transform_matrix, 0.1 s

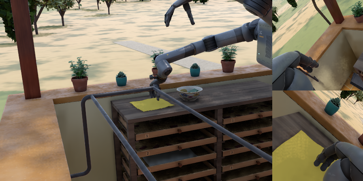R 679 -291 65, 0 2 -100, 43 -90 -2, 52, tips 17 12 123, 27 81 125, 6 81 124, -13 40 67. L 555 69 528, 0 0 -100, -100 0 0, 96, tips 17 13 122, 29 -106 123, 6 -107 125, -18 -107 121. Camera 702 1552 602, 5 -97 -26, -100 -4 -5
right matrix: 0.903 0.429 -0.001 0.679 0.429 -0.903 0.017 -0.291 0.006 -0.016 -1.000 0.065; gripper: 0.052; thumb: 0.017 0.012 0.123; index: 0.027 0.081 0.125; middle: 0.006 0.081 0.124; ring: -0.013 0.040 0.067
left matrix: 0.001 -1.000 0.000 0.555 -1.000 -0.001 -0.001 0.069 0.001 0.000 -1.000 0.528; gripper: 0.096; thumb: 0.017 0.013 0.122; index: 0.029 -0.106 0.123; middle: 0.006 -0.107 0.125; ring: -0.018 -0.107 0.121

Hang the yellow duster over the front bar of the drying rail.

right matrix: 0.904 0.429 0.000 0.679 0.428 -0.903 0.017 -0.291 0.007 -0.015 -1.000 0.062; ring: -0.013 0.040 0.066
left matrix: 0.002 -1.000 0.000 0.555 -1.000 -0.002 -0.001 0.069 0.001 0.000 -1.000 0.528
